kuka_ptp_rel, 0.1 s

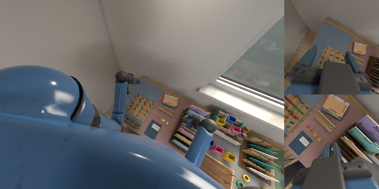R joints 7 -10 120 20 -92 -50, 435 -182 959, 33 30 -89, 72 -69 4, 14. L joints 16 2 129 9 -97 -3, 510 300 1084, 57 0 -82, 13 -99 9, 94. Torso joints 785. Base. Camera 91 29 1695, 47 22 -86, 43 -90 0

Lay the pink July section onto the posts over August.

R: PTP_REL {A1 0.27, A2 0.97, A3 -0.06, A4 -3.62, A5 -4.52, A6 -7.91}
